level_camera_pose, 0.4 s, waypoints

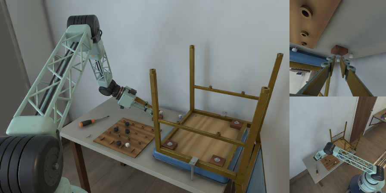R 28 746 1286, 85 53 -6, 6 0 100, 22. Base. Camera 803, -2 44 90, 100 6 0
R507686571585553494506500600022 B500500500

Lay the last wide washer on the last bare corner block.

R507689572585553495506500600020
